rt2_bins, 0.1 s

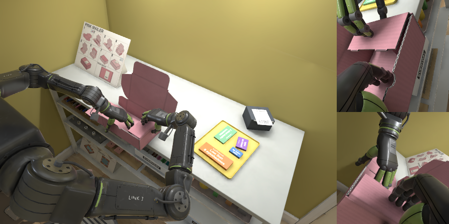R 492 -111 901, 4 38 -93, 2 93 38, 40, tips 15 22 124, 21 78 125, 4 77 123, -13 75 121, -28 76 109. L 430 23 842, -4 4 -100, -70 71 6, 96, tips 15 12 123, 21 -104 125, 6 -104 127, -13 -107 122, -28 -104 102. Base. Camera 6 -512 1565, 63 40 -67, 58 -81 7

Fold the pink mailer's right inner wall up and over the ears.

0 128 128 128 128 128 128 189 128 129 128 128 127 128 128 128 128 128 128 128 128 127 128 128 128 128 128 128 128 0 128 128 128 128 128 128 128 128 128 128 128 128 128 128 128 128 128 128
